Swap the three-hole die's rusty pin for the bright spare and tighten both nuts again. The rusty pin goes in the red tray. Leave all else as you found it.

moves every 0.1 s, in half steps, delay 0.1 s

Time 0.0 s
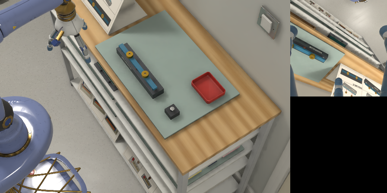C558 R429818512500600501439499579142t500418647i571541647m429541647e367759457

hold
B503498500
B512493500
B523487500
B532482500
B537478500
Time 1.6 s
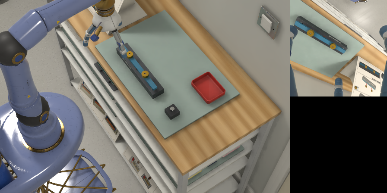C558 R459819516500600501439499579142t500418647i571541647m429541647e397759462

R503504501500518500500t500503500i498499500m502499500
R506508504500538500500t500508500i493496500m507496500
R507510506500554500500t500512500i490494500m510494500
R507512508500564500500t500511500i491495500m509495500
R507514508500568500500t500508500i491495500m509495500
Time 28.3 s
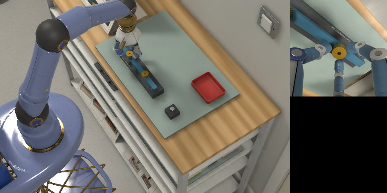C558 R474862534500600500441500581031t500477646i521512646m480513646e424766478

R500498500500606500500t500499500i501500500
R500500500500608500500t500499500
R500500500499610498500t500499500
R500500500499610498500t500500501
R500500500502608499500
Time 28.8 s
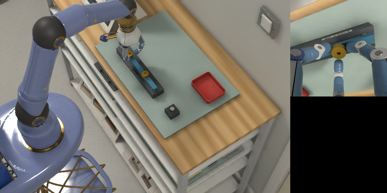C558 R474862534500600500537500593032t500476646i521512646m479512646e421766481

R500500500502608499500
R500498500499608498500
R500498500499608498500
R500500500502610499500
R500500500502610499500
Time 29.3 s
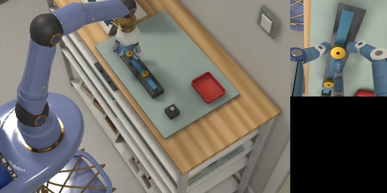C558 R474862534500600500598500517032t500476647i521512646m479512646e419766483

R500500500499608498500
R500500500499608498500
R500500500500610500500
R499500498502608499500
R500500500501608497500
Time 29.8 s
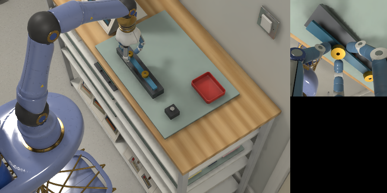C558 R474862534500600500566500425032t500476647i521512646m479512646e417766485

R500498500499608498500
R500498500500610500500
R500500500500608500500
R499500498499598498500t500505500i496498500m503498501
R500500500499574498500
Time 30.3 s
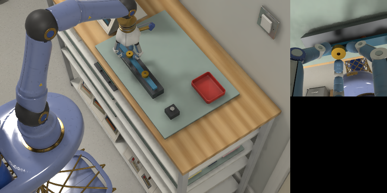C558 R474862534500600500472500404032t500476647i521512646m479512646e415766487

R500500500500552500500t500506500i496498500m504498500
R500500500500546500500i496498500m504498500
R500502500500544500500t500504498i496498498m505497497e478506527
R499500498500536500500t500507496i491495495m509494495e465510543
R498498501t500510495i489494494m513491493
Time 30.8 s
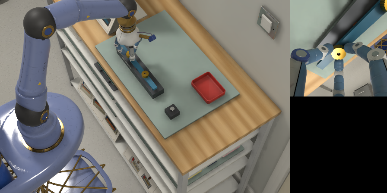C558 R474862534500600500423500436023t500481647i517509646m483511647e410767493

R500498500500504500500m511492494
Rt500508496i490496495m509493495
Rt500507497i492497496m507494496
R500496500500480500500t500508497i491496496m508493496
R500496500500436500500
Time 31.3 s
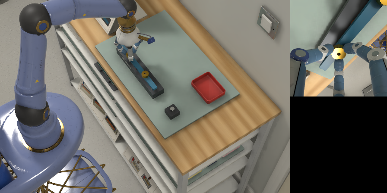C558 R474862534500600500421500439022t500481646i517509646m484510646e410768494

R500498500500402500500i490495495m510493495
R500498500500392500500t500509496i490493495m512493494
R500498500500390500500t500510495i489491494m514493493
R500498500501390502500t500511495m515493493
R500498500501390502500
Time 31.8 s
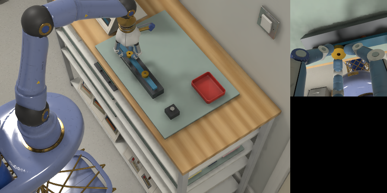C558 R474862534500600500501500400021t500482646i515510646m483509646e413767491

R500496500500392500500
R499496498500390500500
R500498500501390502500
R502498499501392502500
R502498499500392500500
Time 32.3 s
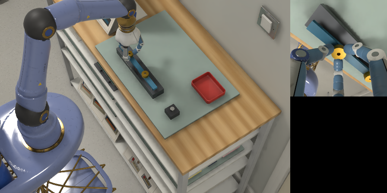C558 R474862534500600500580500440021t500482646i516509646m483509646e414766488

R502498499500390500500
R502498499500390500500
R502498499501392502500
R502498499499392503500
R502498499498392501500
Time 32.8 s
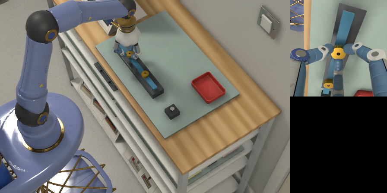C558 R474862534500600500589500546021t500481646i516509646m484508646e417766485

R502498499500390500500
R502498499500390500500
R502498499501390502500i488491493m514494493
R500498500499390503500
R500498500498392501500
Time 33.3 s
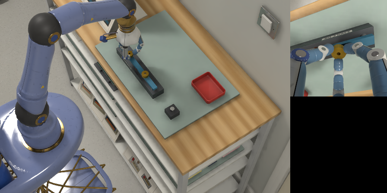C558 R474862534500600500506500600021t500482646i517509646m484509646e419766483

R500498500500390500500
R502498499501390502500
R502498499501390502500
R500498500500390500500
R500498500500390500500
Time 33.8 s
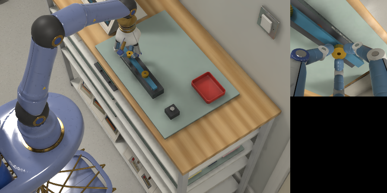C558 R474862534500600500418499557021t500482646i517509646m485510646e421766481

R500498500498390501500m512492493
R500498500498390501500
R502498499501390502500
R502498499501404502500
R500498500500430500500
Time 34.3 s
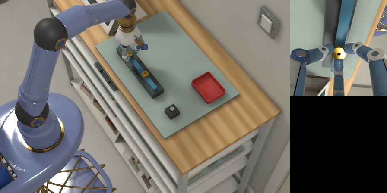C558 R474862534500600500408500461021t500482646i516509646m484510646e423767479

R500498500500450500500
R500500500498458501500e519504482
R500500500498460501500e547512461
R502500499500464500500t500509496i490492495m511493495e559518448
R502496499502478499500t500510495i488492494m512492494e543514460
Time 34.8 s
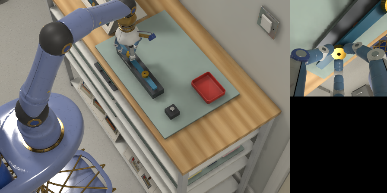C558 R474862534500600499433499426021t500482646i517509646m484510646e428768474

R500494500t500511495i488491493m513492493
Rm514492493
hold
Rt500507497i493494496m509495496
hold
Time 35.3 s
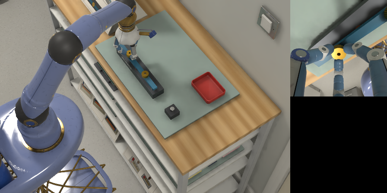C558 R474861534500600500440500420021t500482646i516509646m484510646e434769469

R500498500500504500500m509494496
R503490501500528500500i492494496
R508480505500558500500
R525482516500586500500t500508496i491493495m510493495
R542488527501604497500t500510495i489493494m511493494
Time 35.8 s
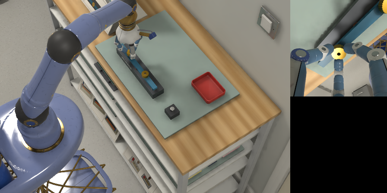C558 R474859535500600500424500435021t500482646i517509646m484510646e432769470

R554494535501612497500t500511495i487493493m512492493
R560498539501616497500m513492493
R562514541501614497500
R557530536501614497500
R540550526501616497500
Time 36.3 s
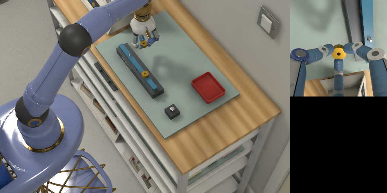C558 R489859544500600500405500531021t500482646i517508646m484509646e440776481

R523562515501616497500
R508558505501612497500
R503546501501610497500
R499534498501596497500
R499522498499574498500
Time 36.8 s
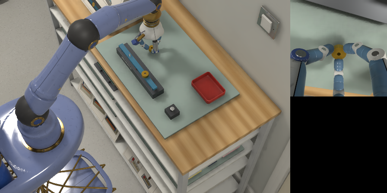C558 R495874548500600500490500599021t500482646i517508646m484509646e443782492

R500510500499542498500
hold
Rt500509496i489494495m510493495
Rt500508497i491496496m508494496
hold
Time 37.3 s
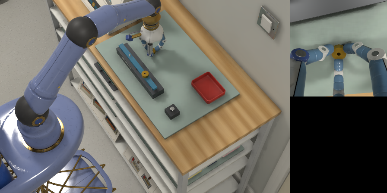C558 R495876548500600500516500599021t500482646i517508646m484509646e442782493

hold
hold
R499502498
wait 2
R500502500500504500500t500506498i493496497m507495497
Rt500502499i498498499m503498499
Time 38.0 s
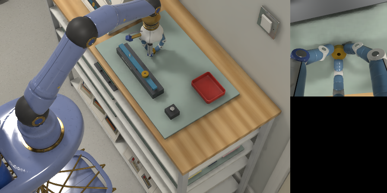C558 R495876547500600500516500599021t500482646i517509646m483509646e442782493

R500500500t500499500i501500500m499500500
R500498500501502502500t500499500i501501500m499501500
R500488500500524500500t500498500i501501500m498501500
R499474498500554500500t500498500i502501500m498501500
R500456500502582499500t500494500i505503500m495503500
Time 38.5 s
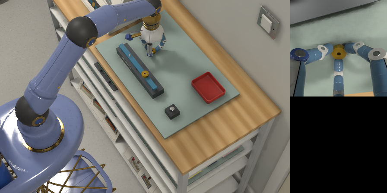C558 R495875547500600500530500595025t500480647i518510646m482511647e441781494

R499442498501598497500t500493500m495503500
R497430486499606498500i504503501
R494430472500608500500
R492448450500610500500
R486470430500608500500i501501500
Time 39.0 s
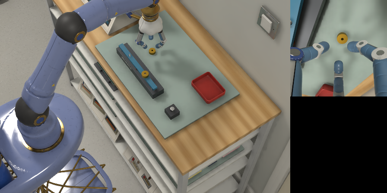C558 R494860544500600500591500542038t500473647i523513647m477513647e434776493

R485486420500610500500
R486496418500608500500
R485500420500606500500
R485500422498608501500
R487502432498610501500
